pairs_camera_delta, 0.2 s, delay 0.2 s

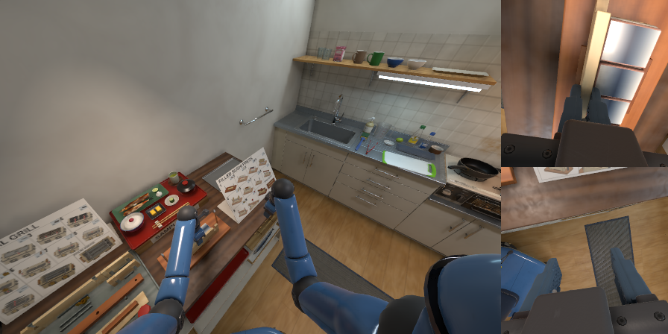R 97 195 771, -7 53 84, 65 -62 44, 64. L -256 364 822, 0 76 65, -76 -42 49, 11. Base. Head -9 41. Camera 1721, 0 -76 -65

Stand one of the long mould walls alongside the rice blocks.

R: position x=+0 y=+0 z=+0 rotation rx=+0.1 ry=+0.0 rz=+0.0 | L: position x=+0 y=+0 z=+0 grip=+13 | base forward=+0 left=+0 turn_left=+0.0
